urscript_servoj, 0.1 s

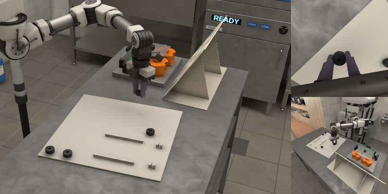R joints -60 102 88 99 77 90 -106, 745 88 963, -1 0 -100, 92 -39 0, 28. Torso joints 621. Base. Camera 1216 -1181 1760, -28 81 -52, 93 36 5
servoj([-1.0534, 1.7816, 1.5334, 1.7284, 1.3509, 1.5764, -1.8527])
rq_move(191)
set_torso([0.621])
set_base([0.000, 0.000, 0.0000])

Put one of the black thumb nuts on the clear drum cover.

servoj([-1.1792, 1.8193, 1.5228, 1.7546, 1.3178, 1.5786, -2.0603])
rq_move(254)
set_base([0.000, 0.000, -0.0001])
